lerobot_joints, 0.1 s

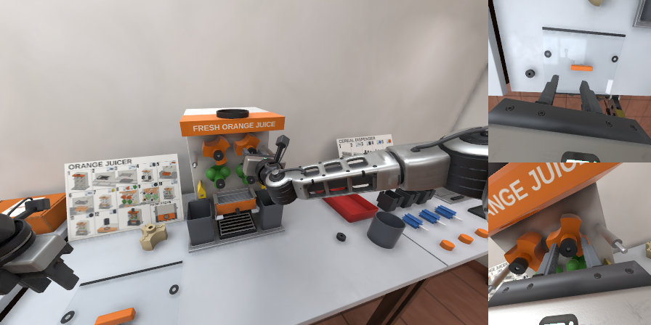R joints 104 31 -117 105 -5 -62 -55, 628 -82 344, 99 17 0, 17 -97 -19, 42. L joints 102 85 -100 127 86 -84 -138, 353 341 193, 15 0 -99, 0 -100 0, 42. Torso joints 395. Base. Camera 132 -9 542, 90 -8 -42, -9 -100 0
{"right_j1.pos": 104.5, "right_j2.pos": 31.2, "right_j3.pos": -116.8, "right_j4.pos": 104.6, "right_j5.pos": -4.6, "right_j6.pos": -61.6, "right_j7.pos": -54.6, "right_grip.pos": 38, "left_j1.pos": 101.7, "left_j2.pos": 85.3, "left_j3.pos": -99.9, "left_j4.pos": 126.9, "left_j5.pos": 86.3, "left_j6.pos": -84.3, "left_j7.pos": -138.2, "left_grip.pos": 38, "t1.pos": 395.4, "forward.pos": 0.0, "left.pos": 0.0, "turn_left.pos": 0.0}

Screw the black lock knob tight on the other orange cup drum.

{"right_j1.pos": 112.1, "right_j2.pos": 27.4, "right_j3.pos": -126.2, "right_j4.pos": 104.6, "right_j5.pos": -2.3, "right_j6.pos": -61.8, "right_j7.pos": -72.6, "right_grip.pos": 38, "left_j1.pos": 101.8, "left_j2.pos": 85.3, "left_j3.pos": -99.9, "left_j4.pos": 126.9, "left_j5.pos": 86.4, "left_j6.pos": -84.4, "left_j7.pos": -138.2, "left_grip.pos": 38, "t1.pos": 395.0, "forward.pos": 0.1, "left.pos": 0.0, "turn_left.pos": 0.0}
